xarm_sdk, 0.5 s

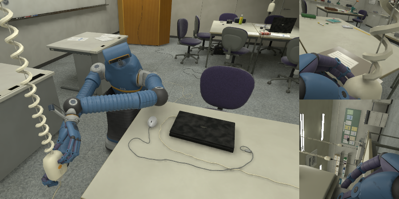R 1142 174 809, 23 79 57, 97 -20 -11, 15, tips 16 21 145, 18 66 143, 7 37 66, -9 36 58. L 1129 179 914, 79 -22 -58, -27 -96 -1, 56, tips 17 -11 146, 24 -82 143, 6 -82 143, -11 -77 137. Camera 1554 717 1525, -82 -27 -51, -32 95 1
right.set_servo_cartesian([1142.0, 174.4, 809.3, -11.4, -54.3, -92.4])
right.set_gripper_position(111)
right.move_thumb(16.4, 21.2, 145.5)
right.move_index(18.0, 66.2, 143.2)
right.move_middle(6.7, 36.6, 65.9)
right.move_ring(-8.6, 35.6, 58.0)
left.set_servo_cartesian([1129.0, 179.1, 914.3, -178.8, -54.8, -16.8])
left.set_gripper_position(409)
left.move_thumb(17.5, -10.9, 146.1)
left.move_index(23.9, -81.6, 142.6)
left.move_middle(6.2, -82.0, 142.8)
left.move_ring(-11.4, -77.1, 137.4)

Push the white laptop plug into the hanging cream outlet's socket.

right.set_servo_cartesian([1142.1, 174.8, 809.5, -11.3, -54.4, -92.4])
right.set_gripper_position(219)
right.move_thumb(14.9, 8.7, 143.6)
right.move_index(15.5, 74.1, 142.0)
right.move_middle(6.5, 34.7, 76.3)
right.move_ring(-8.6, 31.8, 68.8)
left.set_servo_cartesian([1129.0, 178.7, 913.9, -180.2, -54.8, -16.2])
left.set_gripper_position(482)
left.move_thumb(16.8, -3.1, 144.8)
left.move_index(24.1, -87.6, 142.0)
left.move_middle(6.3, -88.5, 142.2)
left.move_ring(-11.5, -84.2, 137.4)
